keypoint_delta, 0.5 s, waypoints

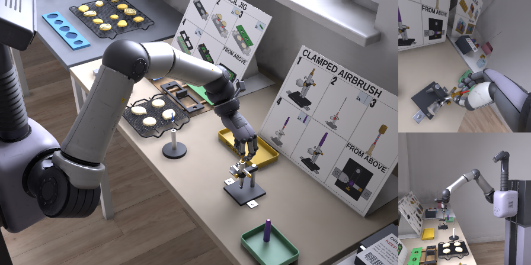R 105 831 1006, 0 100 1, 62 0 -78, 16, tips 12 25 104, 20 54 105, 5 53 106, -8 34 55. Base. Camera 972, -1 61 80, 100 1 0

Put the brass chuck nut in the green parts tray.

R500501501526500496474500500t501504500i500496500m500494500r500500500 B500500500
